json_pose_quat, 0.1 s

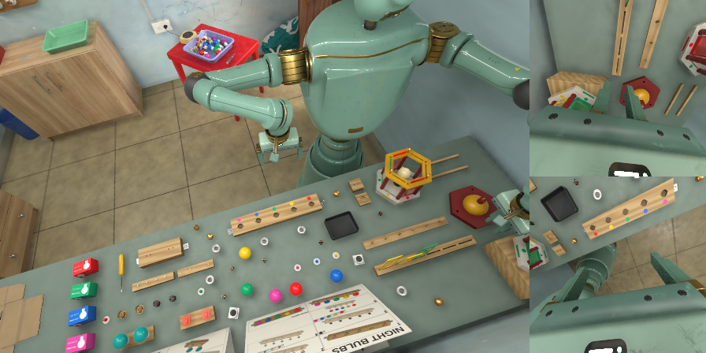R 337 -320 309, -1 0 -100, 0 -100 0, 110. L 615 275 205, 0 0 -100, -100 -8 0, 26. Base. Camera 832 -340 1042, -51 -5 -86, 10 99 -11
{"right": {"position": [0.337, -0.320, 0.309], "rotation": [0.002, -1.000, -0.001, 0.005], "gripper": 0.110}, "left": {"position": [0.615, 0.275, 0.205], "rotation": [0.000, -0.736, 0.677, 0.002], "gripper": 0.026}, "base": [0.000, 0.000, 0.000]}

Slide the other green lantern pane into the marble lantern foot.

{"right": {"position": [0.337, -0.319, 0.309]}, "left": {"position": [0.616, 0.275, 0.204], "rotation": [0.001, -0.736, 0.677, 0.002]}, "base": [0.001, -0.004, 0.002]}
